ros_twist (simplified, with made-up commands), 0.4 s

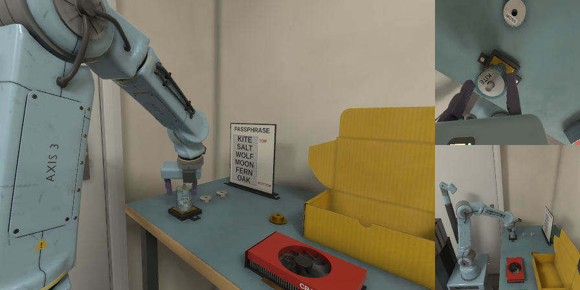R 439 183 920, 25 24 -94, 71 -71 1, 60. Base. Camera 74 -295 1125, 69 71 -12, 72 -69 1

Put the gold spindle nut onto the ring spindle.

twist: {linear: {x: 0.014, y: -0.035, z: 0.058}, angular: {x: -0.14, y: -0.10, z: 0.96}}
gripper: {position: 0.057}
cmd_vel: {linear: {x: 0.000, y: 0.000}, angular: {z: 0.000}}
